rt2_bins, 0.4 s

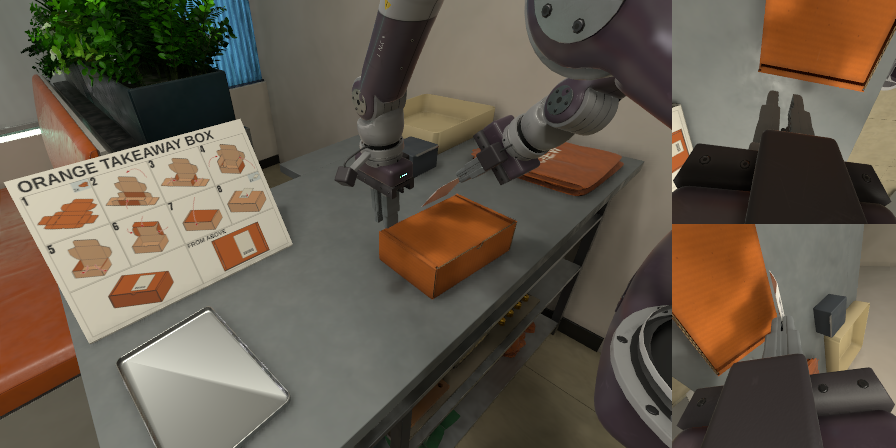R 474 -99 186, 71 -2 -70, 70 2 71, 0. L 514 62 136, 2 -10 -99, -100 -2 -2, 14. Base. Camera 90 427 498, 71 -43 -56, -55 -83 -7

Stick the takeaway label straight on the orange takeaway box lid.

0 126 130 128 128 128 128 255 128 128 128 128 128 128 217 128 128 128
